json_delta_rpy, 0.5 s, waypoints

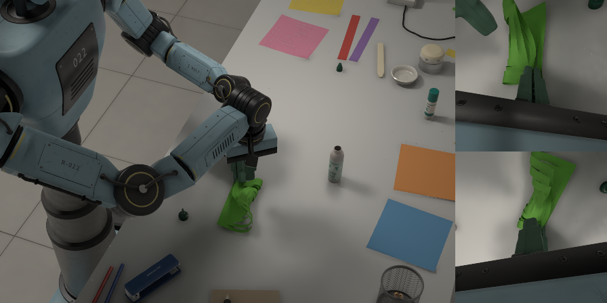R 407 116 90, 0 0 -100, -79 -61 0, 0. L 368 154 19, 35 -69 -64, -89 -2 -46, 1. Camera 799 -901 1324, -27 63 -73, 93 37 -3

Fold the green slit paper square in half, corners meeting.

{"right": {"position": {"x": 12.3, "y": 10.2, "z": -67.1}, "rotation": {"roll": 0.0, "pitch": -0.1, "yaw": -18.2}}, "left": {"position": {"x": -0.2, "y": 0.3, "z": -3.5}, "rotation": {"roll": 0.4, "pitch": 0.3, "yaw": 0.0}, "grip": 0.00}}
